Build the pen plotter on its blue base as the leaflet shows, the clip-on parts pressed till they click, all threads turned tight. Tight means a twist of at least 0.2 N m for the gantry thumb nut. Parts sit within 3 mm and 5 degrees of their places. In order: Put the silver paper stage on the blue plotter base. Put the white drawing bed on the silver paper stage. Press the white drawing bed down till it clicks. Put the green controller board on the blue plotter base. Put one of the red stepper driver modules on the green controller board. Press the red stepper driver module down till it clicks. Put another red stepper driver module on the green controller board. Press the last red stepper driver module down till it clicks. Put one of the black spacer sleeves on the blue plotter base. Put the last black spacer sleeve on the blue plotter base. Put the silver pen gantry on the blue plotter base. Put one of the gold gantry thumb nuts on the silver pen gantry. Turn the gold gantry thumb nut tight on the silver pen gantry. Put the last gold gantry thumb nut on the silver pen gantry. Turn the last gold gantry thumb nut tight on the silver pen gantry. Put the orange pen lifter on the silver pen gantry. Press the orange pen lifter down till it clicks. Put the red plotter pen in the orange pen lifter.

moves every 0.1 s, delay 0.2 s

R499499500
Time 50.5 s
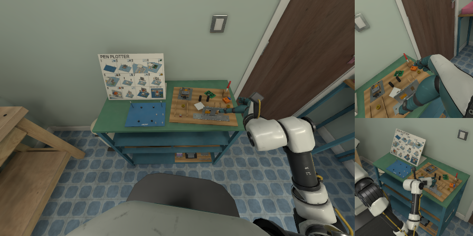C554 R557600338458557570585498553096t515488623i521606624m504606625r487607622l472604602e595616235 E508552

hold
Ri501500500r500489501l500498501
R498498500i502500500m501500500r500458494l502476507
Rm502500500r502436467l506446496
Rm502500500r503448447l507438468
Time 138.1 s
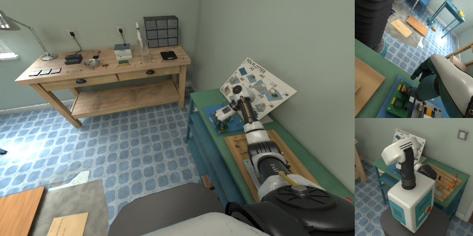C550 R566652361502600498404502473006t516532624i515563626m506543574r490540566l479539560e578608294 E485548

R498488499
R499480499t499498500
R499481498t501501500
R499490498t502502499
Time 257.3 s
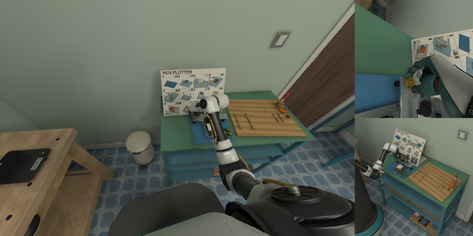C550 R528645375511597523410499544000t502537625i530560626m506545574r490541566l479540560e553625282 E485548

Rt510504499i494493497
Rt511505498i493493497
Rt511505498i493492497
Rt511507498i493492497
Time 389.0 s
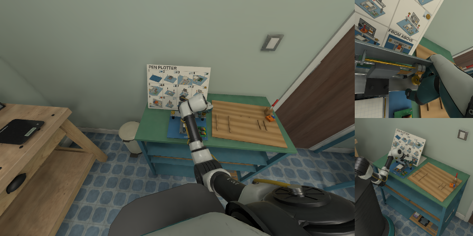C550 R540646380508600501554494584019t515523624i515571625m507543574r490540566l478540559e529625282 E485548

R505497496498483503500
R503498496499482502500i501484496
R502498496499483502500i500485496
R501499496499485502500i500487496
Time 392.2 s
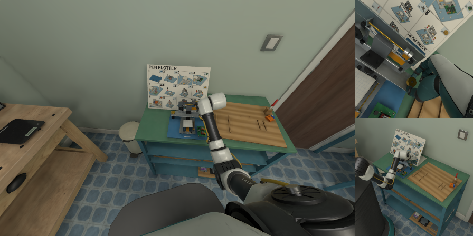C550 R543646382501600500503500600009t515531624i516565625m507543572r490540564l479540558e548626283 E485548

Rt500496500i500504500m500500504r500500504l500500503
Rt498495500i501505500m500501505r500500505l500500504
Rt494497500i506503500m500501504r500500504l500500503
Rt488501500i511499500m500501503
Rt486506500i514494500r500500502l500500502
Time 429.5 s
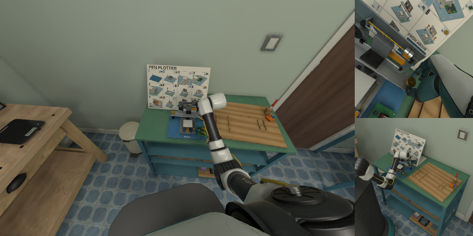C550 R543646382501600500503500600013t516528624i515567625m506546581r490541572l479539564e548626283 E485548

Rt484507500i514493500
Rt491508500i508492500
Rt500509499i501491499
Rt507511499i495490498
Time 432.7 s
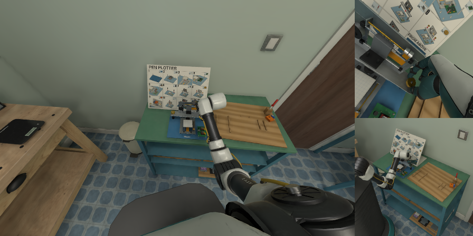C550 R543646382501600500503500600005t505534624i524562625m506545581r490541572l479539564e548626283 E485548

Ri497492498
Rt505500500i498502501
Rt503497500i498504500
Rt502496500i498505500
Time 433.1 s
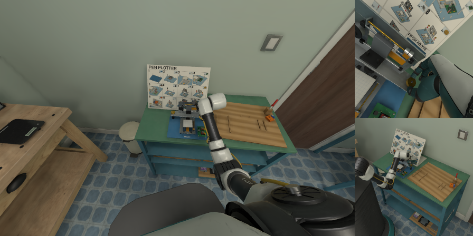C550 R543646382501600500503500600010t513530624i516565625m506545580r490541572l479539564e548626283 E485548

Rt497497500i502504500
Rt490500500i509501500
Rt485505500i515496500
Rt485508500i514493500
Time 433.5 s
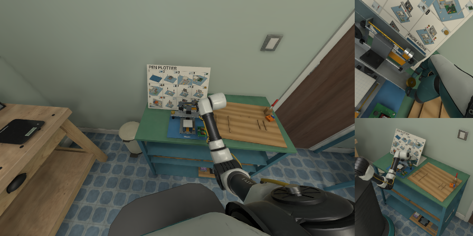C550 R543646382501600500503500600016t516527624i515569625m506546581r490541572l479539564e548626283 E485548

Rt493509499i507492499
Rt502510499i499491499
Rt508511499i494489498
Rt510507499i495492498
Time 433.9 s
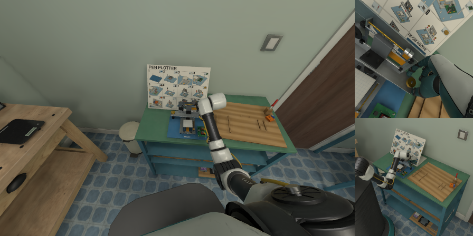C550 R543646382501600500503500600007t499533625i531563625m506545581r490541572l479539564e548626283 E485548

Ri496494498
Rt509505499i496494498
Rt510505499i495494498
Rt511505498i494495497
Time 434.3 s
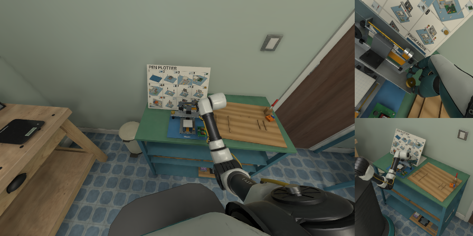C550 R543646382501600500503500600001t502536624i528560625m506545581r490541572l479539564e548626283 E485548

Rt512506498i493494497
Rt512507498i493494497
Rt511508497i494492497
Rt510510497
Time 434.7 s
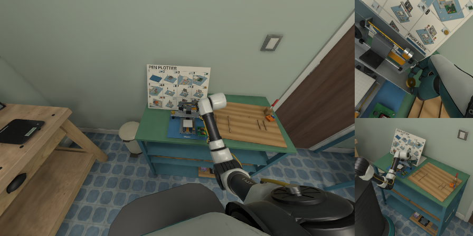C550 R543646382501600500503500600006t506533624i523563625m506545581r490541572l479539564e548626283 E485548

Rt506500500i497501500
Rt504498500i498503500
Rt504496500i499505500
Rt500497500i501504500
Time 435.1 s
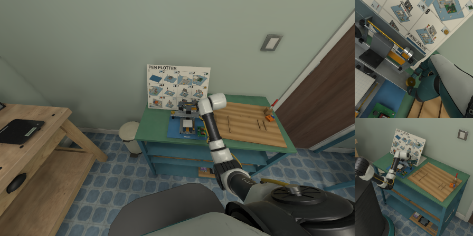C550 R543646382501600500503500600010t513531624i516565625m506545580r490541572l479539564e548626283 E485548

Rt493499500i507502500
R500499499t486503500i513498500
Rt485507500i515494500
Rt490508500i510492500
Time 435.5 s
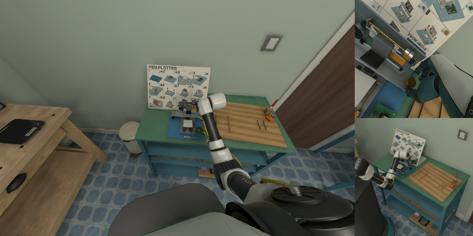C550 R543646382501600500503500600016t514527624i517569625m506546581r490541572l479539564e548626283 E485548

Rt498510499i502491499
Rt506511499i496490498
Rt509511498i494490497
Rt509506499i495493498
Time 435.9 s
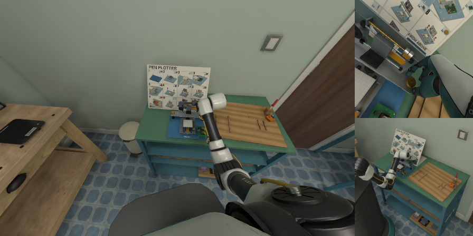C550 R543646382501600500503500600004t500534625i531562625m506545581r490541572l479539564e548626283 E485548

Rt509505499i495494498
Rt509504499i494495498
Rt510505499i494495498
Rt511506498i494494497
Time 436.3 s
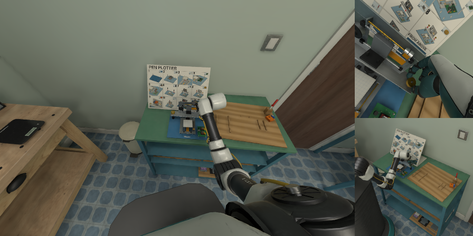C550 R543646382501600500503500600001t503537624i528560625m506545581r490541572l479539564e548626283 E485548

Rt511507497i494494497
Rt511508497i494493497
Rt510509497i495492497
Ri497491498
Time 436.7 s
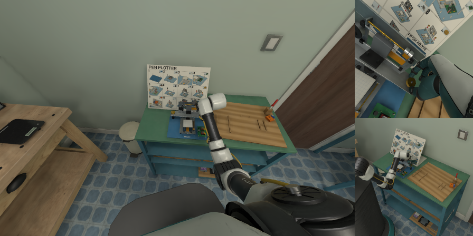C550 R543646382501600500503500600007t508533624i521564625m506545581r490541572l479539564e548626283 E485548

Rt505499500i498502500
Rt503496500i498505500
Rt501495500i499506500
Rt496497500i504504500
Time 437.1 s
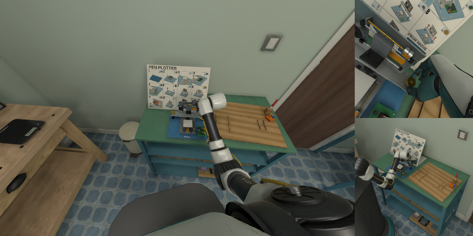C550 R543646382501600500503500600010t515531624i515565625m506545580r490541572l479539564e548626283 E485548

Rt489501500i511500500
Rt485506500i515495500
Rt486508500i513493500
Rt494509500i505492500
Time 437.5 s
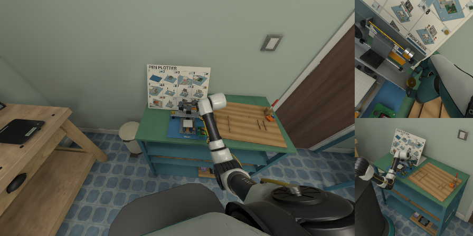C550 R543646382501600500503500600016t512527624i519570625m506545581r490541572l479539564e548626283 E485548

Rt503511499i498490499
Rt508511499i494489498
Rt509506499
Ri496494498
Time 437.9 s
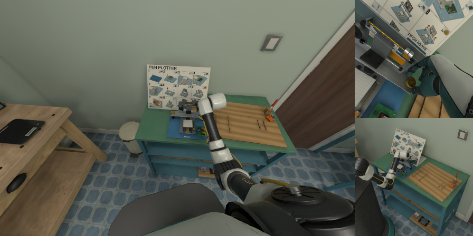C550 R543646382501600500503500600002t500536625i530561625m506545581r490541572l479539564e548626283 E485548

Rt508505499i496495498
Rt508505499i495495498
Rt509505499i495495498
Rt510505498i495495497
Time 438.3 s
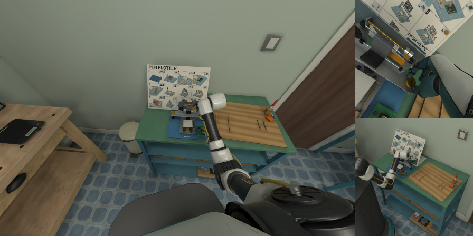C550 R543646382501600500503500600001t503537624i528559625m506545581r490541572l479539564e548626283 E485548

Rt510506498i495494497
Rt510507498i495494497
Rt509508498
Rt504499500i498502500
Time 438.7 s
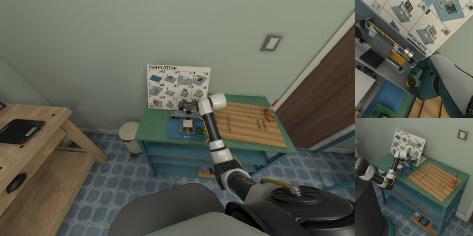C550 R543646382501600500503500600006t506533624i523562625m506545581r490541572l479539564e548626283 E485548

Rt502496500i500504500
Rt501495500i501505500
Rt498497500i503503500
Rt494500500i506500500
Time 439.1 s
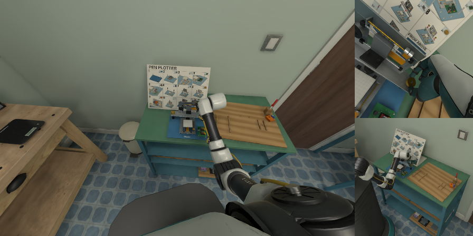C550 R543646382501600500503500600010t510531624i520566625m506545581r490541572l479539564e548626283 E485548

Rt490504500i509496500
Rt490507500i509494500
Rt495507500i505494500
Rt502509499i499493499
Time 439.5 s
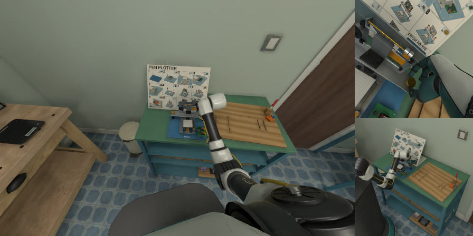C550 R543646382501600500503500600013t504529624i526567625m506545581r490541572l479539564e548626283 E485548

Rt508510499i495490498
Rt509510499i494490498
Rt508505500i496494499
hold
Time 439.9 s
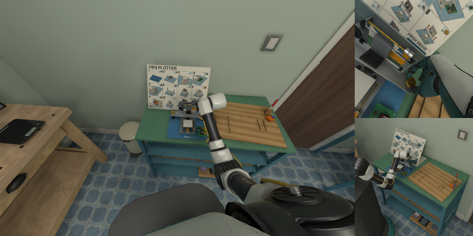C550 R543646382501600500503500600000t501537624i529559624m506545581r490541572l479539564e548626283 E485548

hold
Rt508505499i497494497
Ri496494497
hold
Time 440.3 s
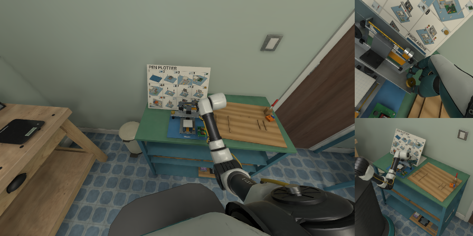C550 R543646382501600500503500600001t503537624i528559625m506545581r490541572l479539564e548626283 E485548

Rt508506499i496494498
Ri497494498
Ri497494498
Rt499498500i501502500
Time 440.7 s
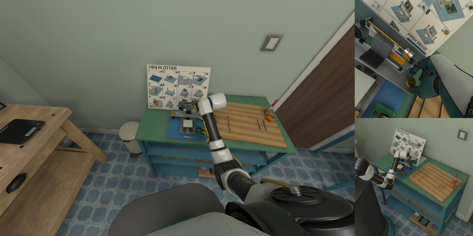C550 R543646382501600500503500600003t504536624i526561625m506545581r490541572l479539564e548626283 E485548

Rt497496500i503504500
hold
Rt497498500i503502500
Rt497501500i503499500
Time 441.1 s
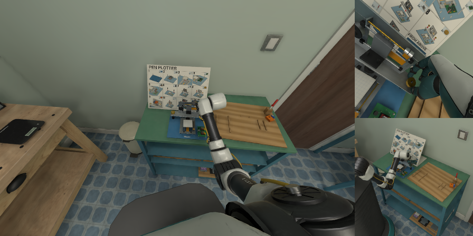C550 R543646382501600500503500600006t503534624i526563625m506545581r490541572l479539564e548626283 E485548

Rt497503500i504498500
Rt498504500i502497500
Rt502505500i499495500
Rt506508499i495492498
